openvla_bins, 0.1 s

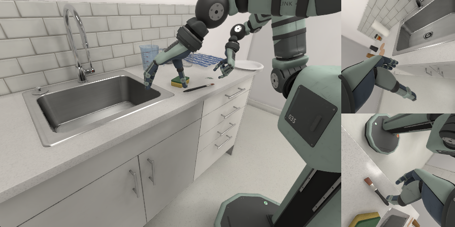R 234 -200 827, -69 55 47, 34 82 -46, 24, tips 13 14 105, 13 64 105, 5 36 60, -8 34 54. L -10 -81 463, -1 84 54, 100 3 -3, 81, tips 13 10 103, 18 -89 104, 3 -89 105, -11 -90 102. Camera 1263, 1 -84 -54

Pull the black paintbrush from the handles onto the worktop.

130 126 124 128 128 128 80 128 128 128 128 128 128 128 128 128 128 128 128 128 128 128 128 128 128 255 128 128 128 128 128 128 128 128 128 128 128 128
